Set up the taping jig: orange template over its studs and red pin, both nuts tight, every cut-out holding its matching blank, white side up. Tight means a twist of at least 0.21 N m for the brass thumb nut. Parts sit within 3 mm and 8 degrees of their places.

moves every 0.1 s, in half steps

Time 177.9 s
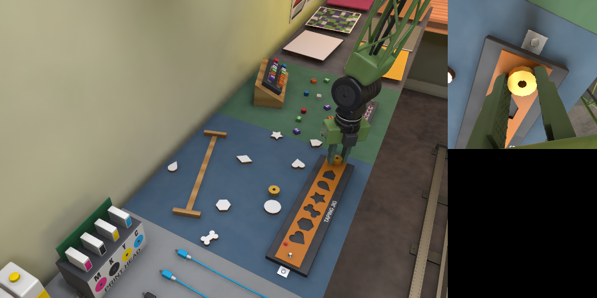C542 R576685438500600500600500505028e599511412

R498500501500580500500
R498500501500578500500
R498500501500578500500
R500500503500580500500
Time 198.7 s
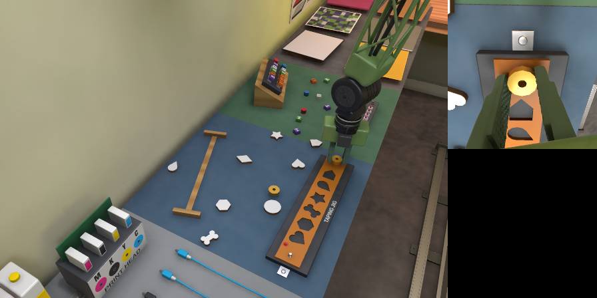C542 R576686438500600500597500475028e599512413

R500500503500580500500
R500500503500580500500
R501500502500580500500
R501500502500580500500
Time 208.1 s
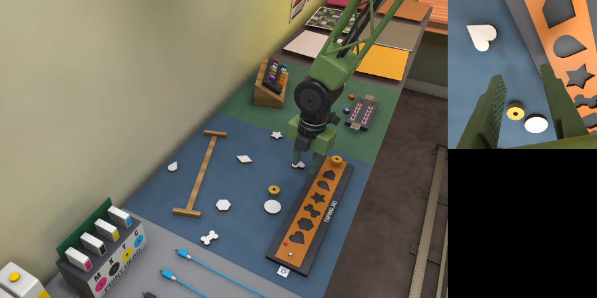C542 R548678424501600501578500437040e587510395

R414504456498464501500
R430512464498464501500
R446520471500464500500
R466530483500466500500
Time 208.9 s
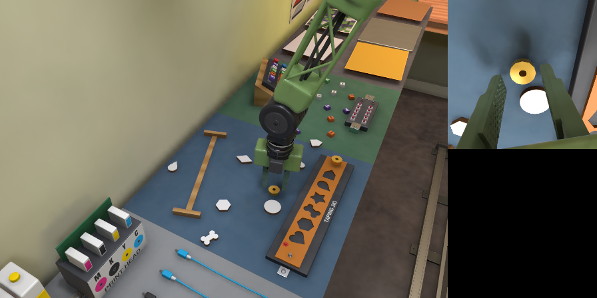C542 R530685414500600500597500474040e572516391

R502512499500498500500
R502524499500496500500
R500526500500496500500
R500522500500496500500
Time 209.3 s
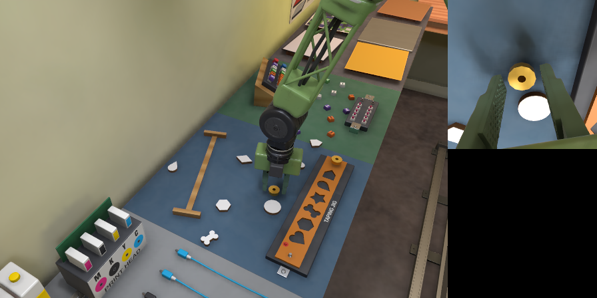C542 R530688414500600500597500476040e570519392

R500514500
hold
hold
hold
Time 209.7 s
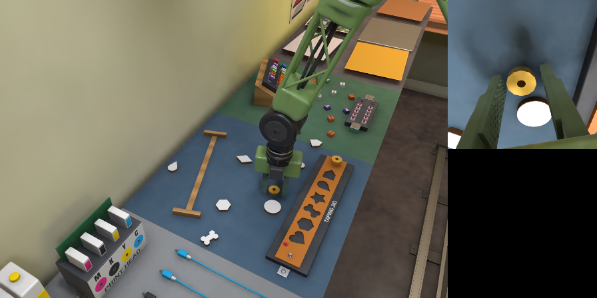C542 R530690414500600500597500477040e568520393

R500500500500500500460
hold
hold
hold
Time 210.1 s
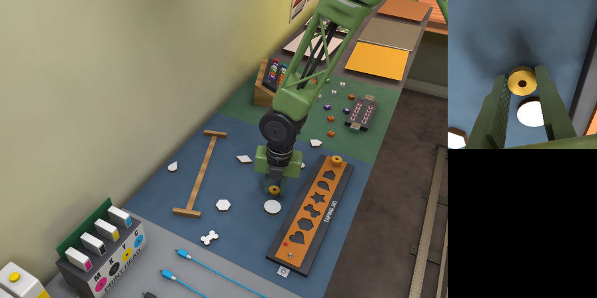C542 R530690414500600500597500477028e568520393

hold
hold
hold
hold
R499482498500490500500
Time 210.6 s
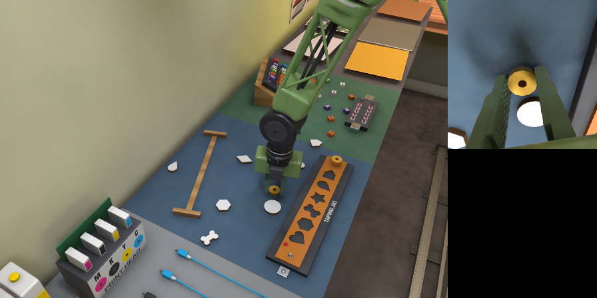C542 R530690414500600500597500477028e568520393

R499462493500478500500
R502452483500470500500
R501458476500468500500
R501466463500466500500
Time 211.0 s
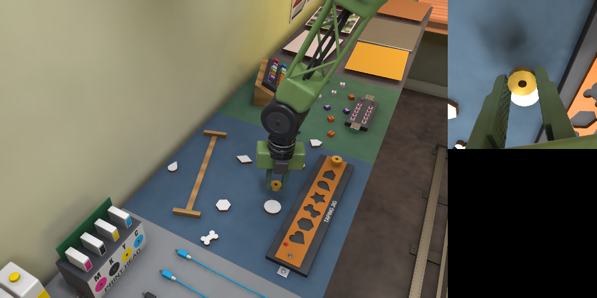C542 R530681411500600500600500498028e575514388

R504476451499464498500
R504488441499464498500
R504496435500466500500
R504498431500466500500
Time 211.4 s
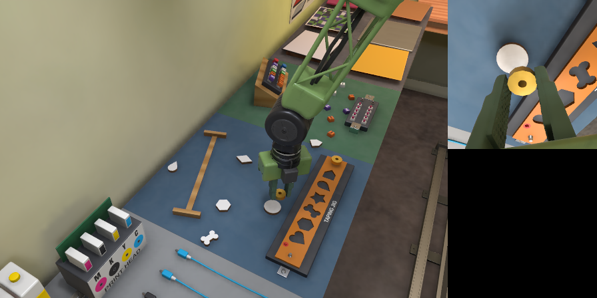C542 R531678399500600500597500524028e576510379

R507498428500466500500
R505500429500466500500
R505500429500464500500
R505500429497464500500
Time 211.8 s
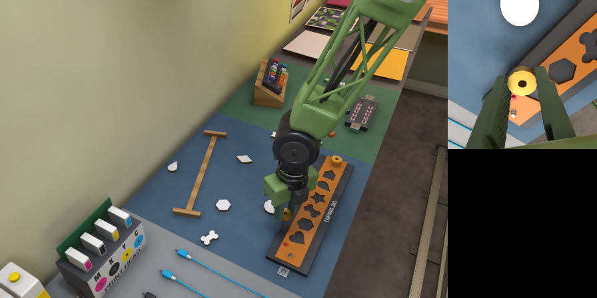C542 R532678383500600501587500549028e576509369

R505500429497466500500
R504502438500466500500
R503504446500466500500
R504508456500466500500
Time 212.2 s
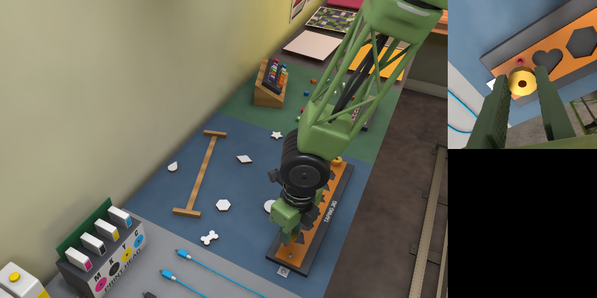C542 R533679369500600500571500570028e575508360

R502512468500466500500
R501516479499468498500
R500516490499472498500
R499510496500484500500
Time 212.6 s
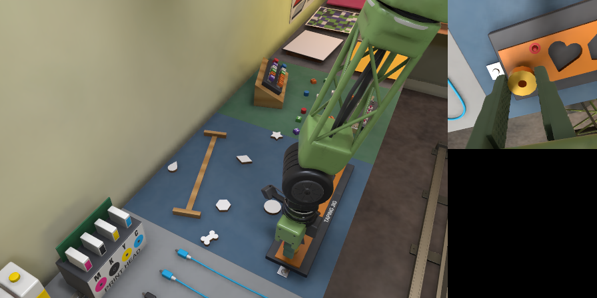C542 R534682364500600500552500585028e571509357

hold
hold
hold
R500504500
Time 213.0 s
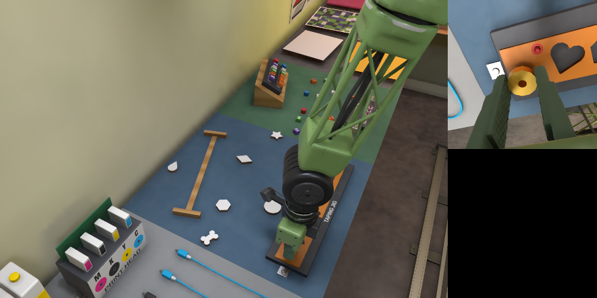C542 R534682364500600500550500586028e571510357

R500510500
R498512501
R500510500
R500506500
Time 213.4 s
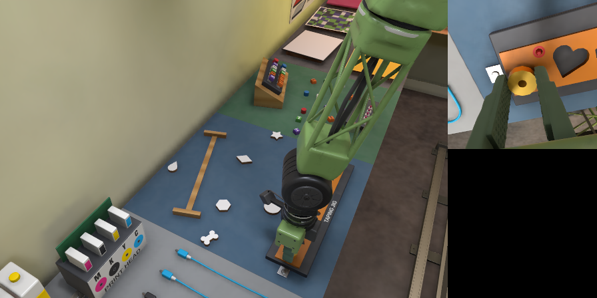C542 R533684364500600500551500586028e569511358

hold
R501504502
hold
R501504502500504500500
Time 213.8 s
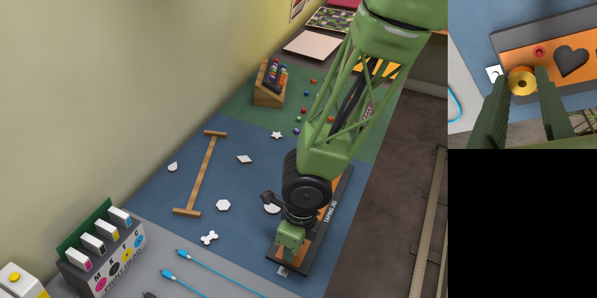C542 R533684364500600500551500586028e569511358

R501504502500532500500
R501504502500564500500
R501504502500578500500
R501504502500580500500
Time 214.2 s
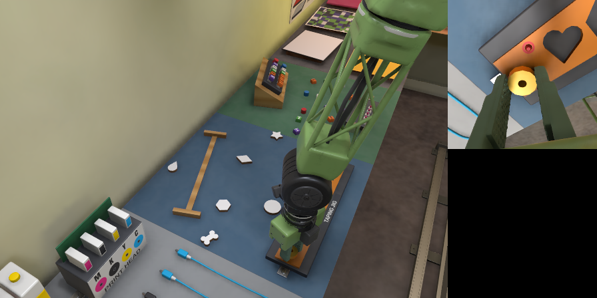C542 R533684364500600500584500555028e569511358

R501504502500582500500
R501504502500582500500
R501504502500580500500
R501504502500580500500
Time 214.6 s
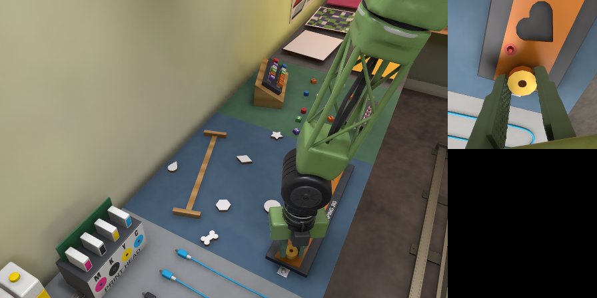C542 R533684364500600500600500497028e569511358

R501504502500582500500
R501502502500582500500
R500502500500582500500
R500502500500580500500
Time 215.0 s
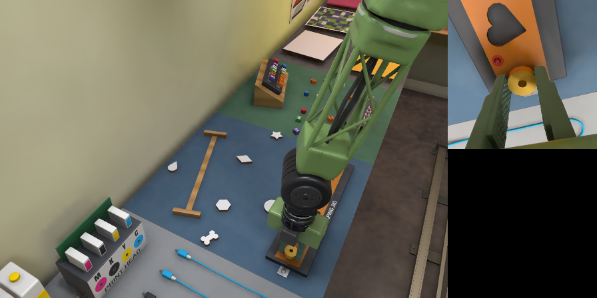C542 R533684364500600500580500440028e569511358

R500502500500580500500
R501502502500582500500
R501502502500582500500
R500502500500580500500
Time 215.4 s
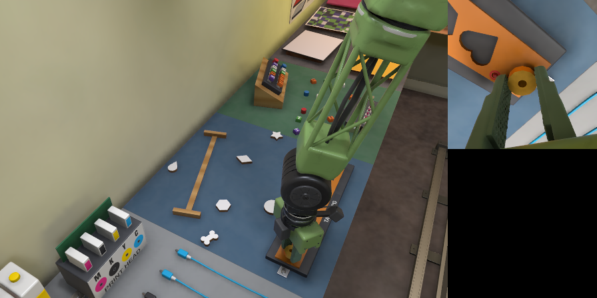C542 R533684364500600500531500405028e569511358

R500502500500570500500
R500502500500540500500
hold
hold
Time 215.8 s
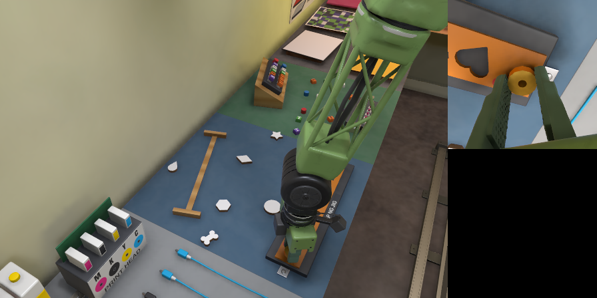C542 R533684364500600500507500400028e568511358

R500502500500500500510
R500502500500500500508
hold
hold
hold
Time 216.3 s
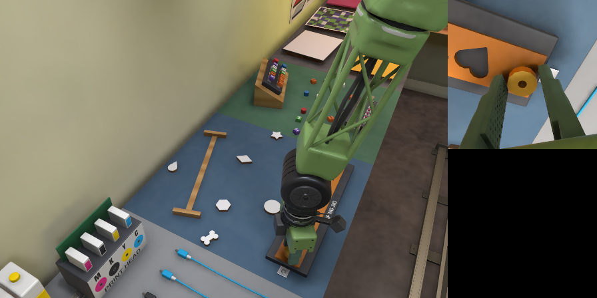C542 R533685364500600500507500400036e568511358

R500500500500476500500
R500500500500442500500
R500500500500424500500
R500500500500420500500
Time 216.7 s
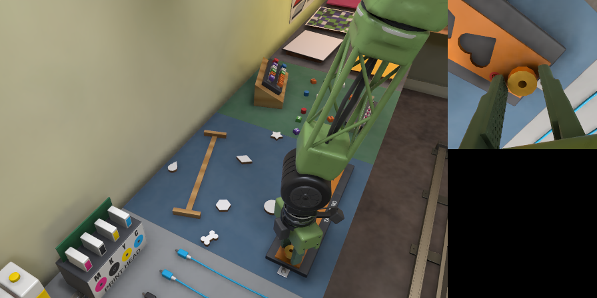C542 R533685364500600500541500409036e568511358

R500500500500420500500
R500500500500420500500
R500500500500422500500
R500500500500422500500
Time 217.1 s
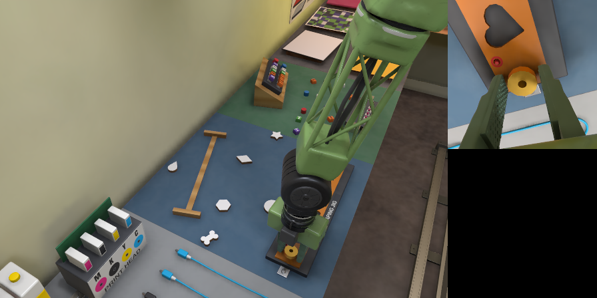C542 R533685364500600500586500449036e568511358

R500500500500420500500
R500500500500420500500
R500500500500420500500
R500500500500420500500
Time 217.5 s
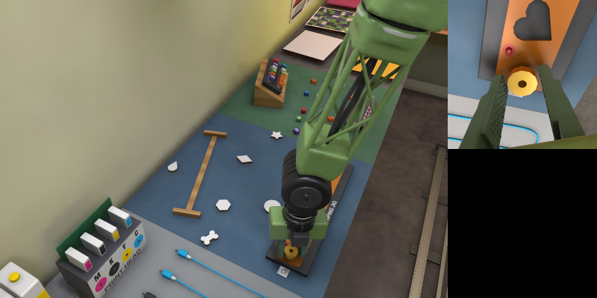C542 R533685364500600500600500507036e568511358

R500500500500420500500
R500500500500420500500
R500500500500420500500
R501500502500420500500
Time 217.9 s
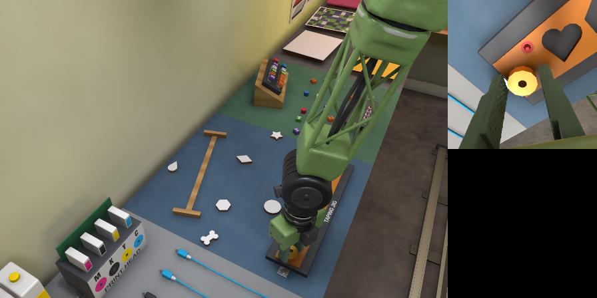C542 R533685364500600500577500563036e568511358

R501500502500420500500
R500500500500420500500
R499500498500420500500
R500500500500422500500
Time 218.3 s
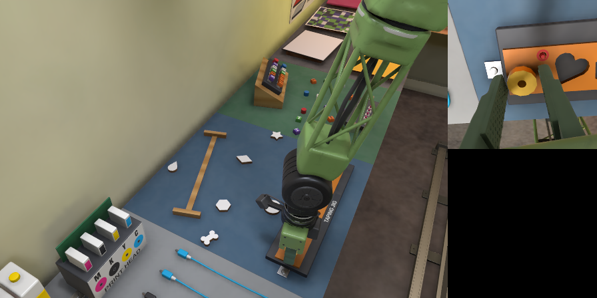C542 R533685364500600500527500596036e568511358

R500500500500422500500
R500500500500420500500
R500500500500420500500
R500500500500420500500
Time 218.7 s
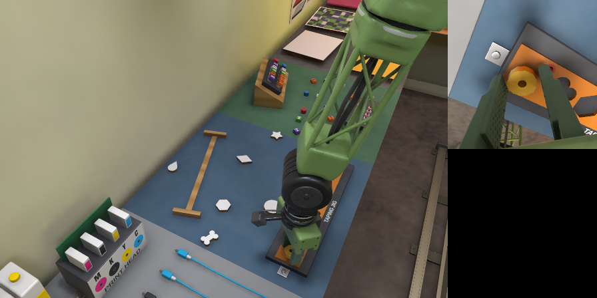C542 R533685364500600500475500597036e568511358

R500500500500420500500
R500500500500420500500
R500500500500420500500
R500500500500420500500
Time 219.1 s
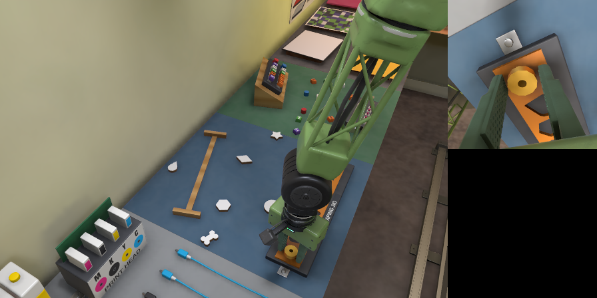C542 R533685364500600500419500559036e568511358

R500500500500420500500
R500500500500420500500
R500500500500420500500
R500500500500420500500
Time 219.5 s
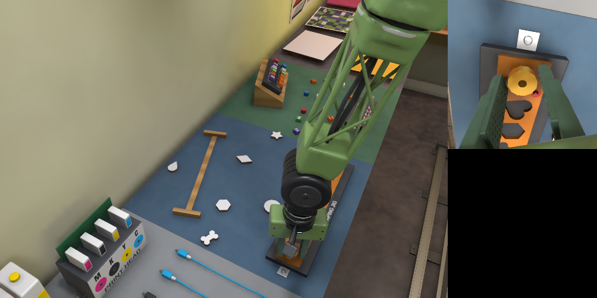C542 R533685364500600500400500502036e568511358

R500500500500420500500
R500500500500420500500
R500498500500420500500
R500498500500422500500
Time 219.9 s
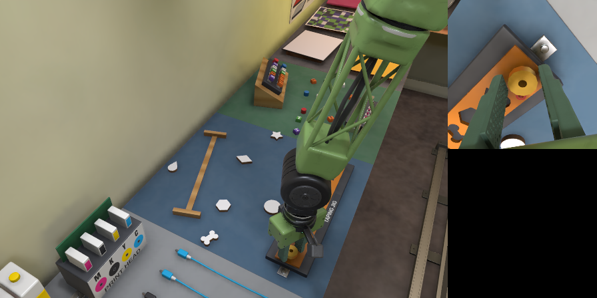C542 R533684364500600500417500444036e569511358

R500500500500422500500
R500500500500424500500
R500500500500450500500
hold
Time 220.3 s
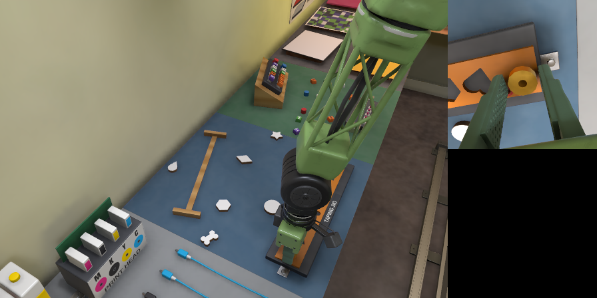C542 R533684364500600500455500411036e569511358

R500500500500498500500
R500500500
R500500500500500500464
hold
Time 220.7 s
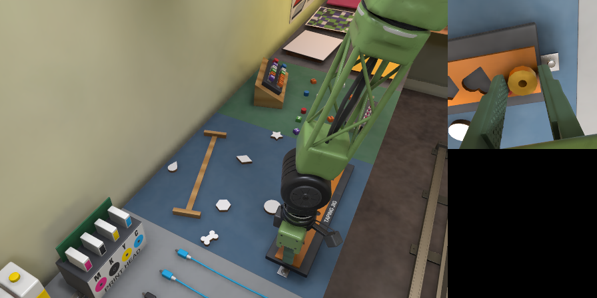C542 R533684364501600500456500410031e569511358

hold
hold
hold
hold
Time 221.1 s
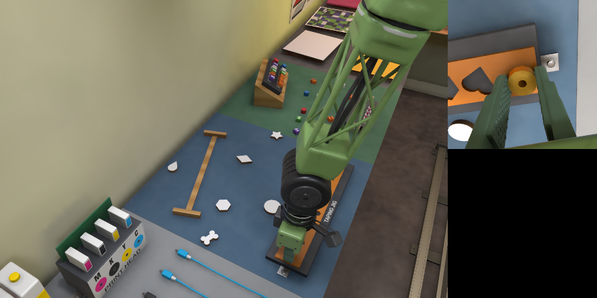C542 R533684364500600500456500410028e568511358

hold
hold
R500500500500534500500
R500500500500568500500
R500500500500580500500
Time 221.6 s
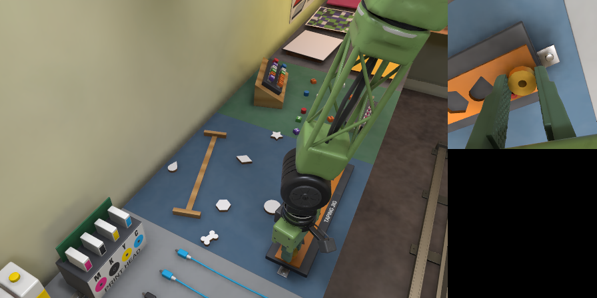C542 R533684364500600500435500424028e568511358

R500500500500580500500
R500500500500580500500
R500500500500580500500
R500500500500580500500
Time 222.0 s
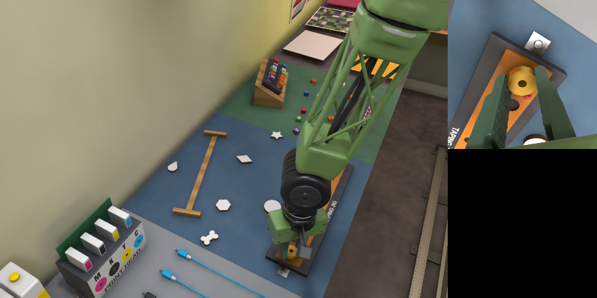C542 R533684364500600500402500483028e568511358

R500500500500580500500
R501500502500580500500
R501500502500580500500
R500500500502580499500
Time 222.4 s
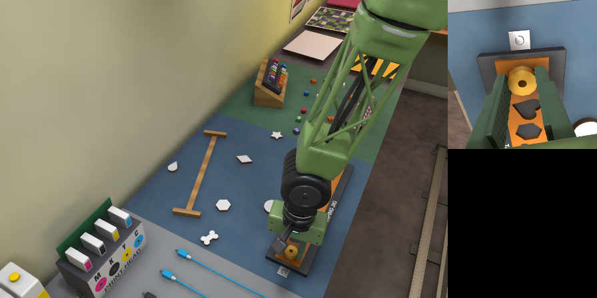C542 R533684364500600500409500542028e569511358

R500500500502580499500
R500500500500578500500
R501500502500580500500
R501500502500580500500
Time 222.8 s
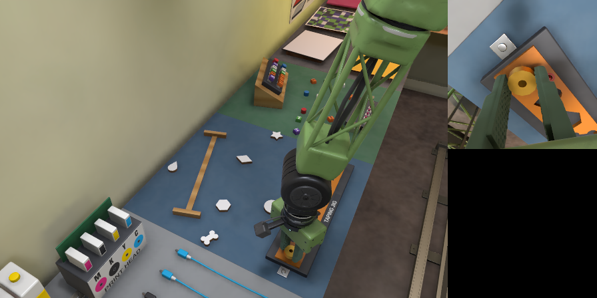C542 R533684364500600500450500586028e568511358

R500500500500580500500
R500500500500580500500
R500500500500580500500
R501500502500580500500
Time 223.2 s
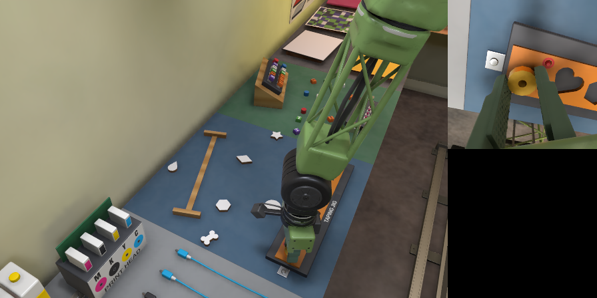C542 R533685364500600500508500600028e568511358

R501500502500580500500
R500500500500580500500
R500500500500580500500
R500500500500580500500
